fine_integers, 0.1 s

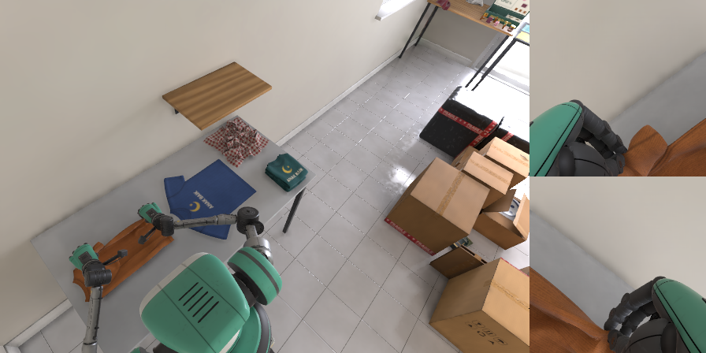R 647 -105 45, 39 1 -92, 92 1 39, 0, tips 16 48 120, 24 58 125, 4 56 125, -12 52 121, -27 54 109. L 627 143 92, 40 1 -92, -92 -1 -40, 0, tips 13 -50 120, 18 -58 126, 3 -55 125, -12 -50 122, -28 -52 109. Base. Camera -55 48 1225, 33 -50 -80, -73 -67 11
64672,-10481,4487,19901,20184,4158,0,1611,4837,12003,2394,5775,12495,394,5606,12457,-1238,5226,12139,-2720,5410,10946,62687,14314,9195,-20021,19795,-4093,0,1302,-4985,11969,1821,-5783,12595,281,-5515,12469,-1225,-4972,12173,-2807,-5196,10946,0,0,0

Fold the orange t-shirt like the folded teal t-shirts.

63969,-10478,4227,19512,19831,4690,0,1923,6877,10874,2017,4088,11784,461,4890,12114,-1239,5219,12140,-2713,5406,10947,60488,14304,8143,-19683,19465,-4595,0,1897,-6984,10803,1976,-3633,11688,426,-4642,12023,-1225,-5022,12172,-2800,-5192,10947,-10,0,0
